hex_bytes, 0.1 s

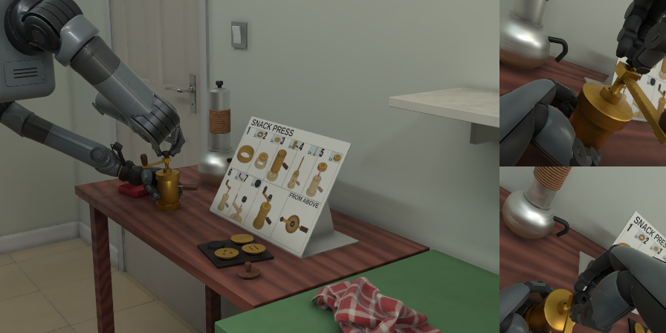R -237 448 1795, 3 100 -4, 96 -2 27, 19, tips 16 28 123, 25 62 124, 6 64 125, -14 43 56. L -236 574 1796, 54 47 -70, -79 0 -62, 50, tips 17 -13 124, 26 -79 125, 6 -80 125, -14 -43 57. Base. Camera 616, 0 27 96, 100 0 0

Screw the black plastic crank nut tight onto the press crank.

7FD8027FA7E28025B9ABF8017D980080784480080082C8007FE7F782A800800800800800800A3A800800800800800800800800800800800800800800800
